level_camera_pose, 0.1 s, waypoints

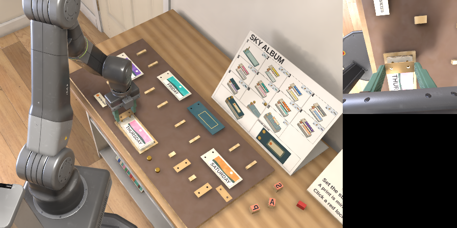R -164 1138 859, 0 100 0, 81 0 59, 58. Base. Camera 1208, 0 80 60, 100 0 0
R459785465500600500581500559058 B500500500

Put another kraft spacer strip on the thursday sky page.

R459787465500600500581500558052
